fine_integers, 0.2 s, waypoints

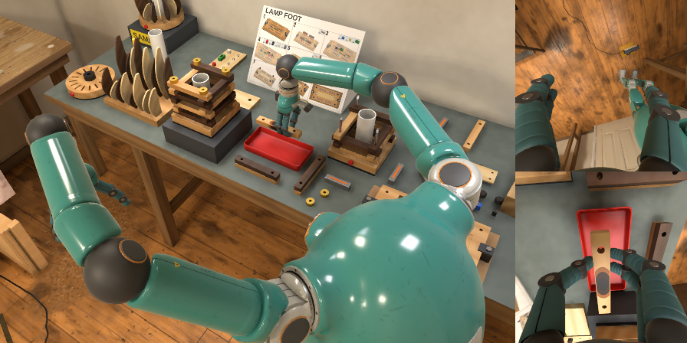R 613 -200 115, -1 0 -100, -40 92 0, 18, tips 0 -17 145, 12 18 146, -12 18 146. L 401 457 359, 0 -1 -100, 0 -100 1, 126, tips 0 75 145, 12 -74 147, -12 -74 147. Base. Camera -316 449 1112, 60 -34 -73, -53 -84 -5
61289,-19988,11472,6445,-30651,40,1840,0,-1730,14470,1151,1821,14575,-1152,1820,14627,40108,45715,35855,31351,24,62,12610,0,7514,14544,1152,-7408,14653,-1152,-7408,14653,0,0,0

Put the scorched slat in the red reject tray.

61222,-19969,10909,6440,-30679,29,387,0,-58,13731,1151,463,14104,-1152,417,14132,40094,45736,35825,31351,25,55,12610,0,7514,14545,1152,-7408,14653,-1151,-7408,14653,-15,10,-2
